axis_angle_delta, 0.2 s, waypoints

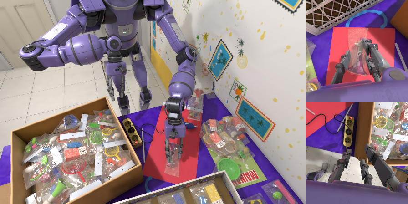R 484 -153 946, 36 -17 -92, 7 -97 21, 36. L 807 41 778, 50 -16 -85, -31 -95 0, 43. Camera 1124 -165 1568, -63 21 -75, 32 95 -1

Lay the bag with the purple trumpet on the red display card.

right position: 0.0 0.0 0.0
left position: 0.0 0.1 -0.9; rotation: -0.35 -0.93 0.09 0.1; gripper: 4.3
